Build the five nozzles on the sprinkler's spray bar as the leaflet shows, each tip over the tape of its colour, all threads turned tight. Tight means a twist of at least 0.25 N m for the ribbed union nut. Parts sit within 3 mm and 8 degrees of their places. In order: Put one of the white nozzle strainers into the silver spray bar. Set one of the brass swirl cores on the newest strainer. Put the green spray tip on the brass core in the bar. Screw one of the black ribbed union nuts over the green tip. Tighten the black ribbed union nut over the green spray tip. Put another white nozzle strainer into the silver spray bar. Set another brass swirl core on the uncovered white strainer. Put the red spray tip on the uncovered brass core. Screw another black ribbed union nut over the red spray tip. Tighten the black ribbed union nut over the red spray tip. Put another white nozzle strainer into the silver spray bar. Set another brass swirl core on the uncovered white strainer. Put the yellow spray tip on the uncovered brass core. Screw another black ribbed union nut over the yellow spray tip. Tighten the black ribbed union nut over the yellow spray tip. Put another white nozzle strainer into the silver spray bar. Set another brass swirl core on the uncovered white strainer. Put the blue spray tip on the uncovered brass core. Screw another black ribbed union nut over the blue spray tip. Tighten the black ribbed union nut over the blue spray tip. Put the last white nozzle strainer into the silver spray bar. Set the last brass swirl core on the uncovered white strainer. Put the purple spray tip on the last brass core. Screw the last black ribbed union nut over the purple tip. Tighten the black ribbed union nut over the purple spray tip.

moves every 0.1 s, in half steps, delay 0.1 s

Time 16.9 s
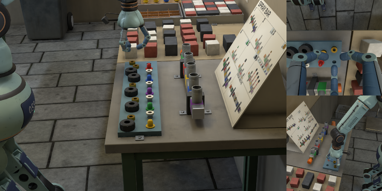C524 R484646667500600500551500586032t500476633i521512633m480512633e434520630

hold
hold
hold
hold
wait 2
R500518500
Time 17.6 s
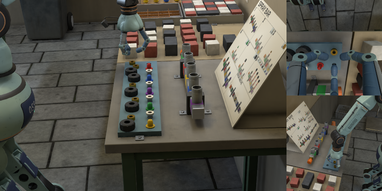C524 R484648667500600500551500586032t500476633i521512633m480512633e435522631

R500536500
R502542501
R502538501
R500530500
R498524499
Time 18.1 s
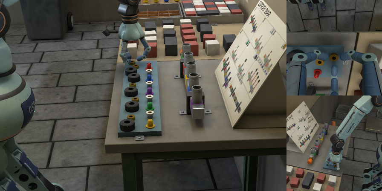C524 R484657667500600500551500586032t500476633i521512633m480512633e439526634

R500516500
R500510500
hold
Rm499500500
R500504500
hold
Rt500505500i496498500m504498500
hold
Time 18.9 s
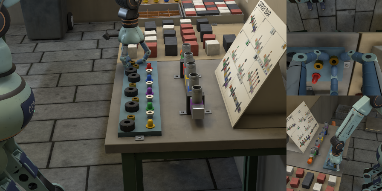C524 R484659667500600500551500586031t500476632i521512632m480512632e441528635

Ri496498500m504498500
Rt500503500i496498500m504498500
Rt500503501i496498501m504498501
Ri501500501m501499501
Rt500500499i498499498m502499498
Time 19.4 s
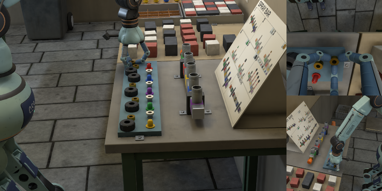C524 R484659667500600500551500586020t500482633i516509633m485509633e441528635

Rt500502497i495497496m505497496
R500502500t500504496i492495494m508495494
R500482500t500504498i493496496m507496496
R500458500
R501432498m506497497
